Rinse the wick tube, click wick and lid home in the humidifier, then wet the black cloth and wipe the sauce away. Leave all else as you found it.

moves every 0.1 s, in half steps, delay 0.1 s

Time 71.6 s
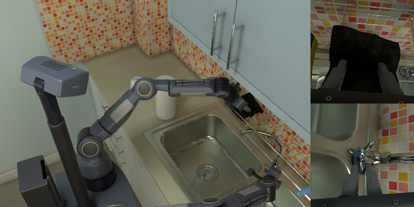C543 R623823477539554574542418538012e538761395 L594765528558576529545500410050e482724518

L496500499500500500490
L496500499500500500490
L496500499500500500490
L496500499500500500490
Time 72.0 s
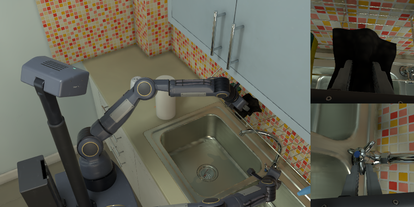C543 R623823477539554574542418538012e538761395 L594765528558577529545500410030e482724518

L496500499500500500490
L497500501500500500490
L497500501500500500490
L496500499499500502492
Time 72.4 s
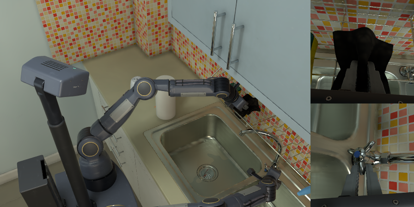C543 R623823477539554574542418538012e538761395 L594765528558576529545500410013e482723518

L496500499499500502493
L497500498500500500495
L497500498500500500495
L497492498501500498495
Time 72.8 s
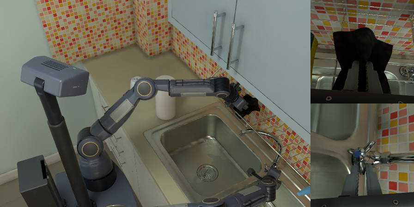C543 R623823477539554574542418538012e538761395 L594765528558576529545500411010e482724518

L498482499502500497500
L499462502503500492500
L501446503504500491500
L501438503505500489500
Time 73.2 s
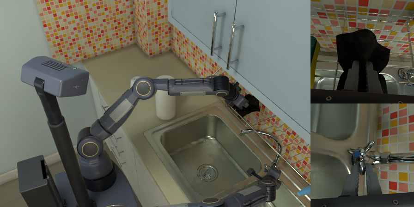C543 R623823477539554574542418538012e538761395 L595760529560574530545500411009e481722518

L502442501507500490500
L499454502505500492500
L499472502504500493500
L497486501
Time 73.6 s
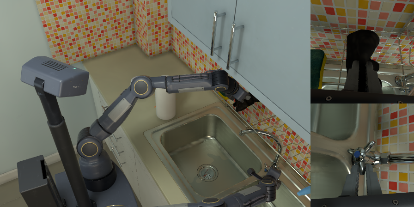C543 R623823477539554574542418538012e538761395 L595750529565569532545500411009e479719516

hold
hold
hold
L489486495501500496500
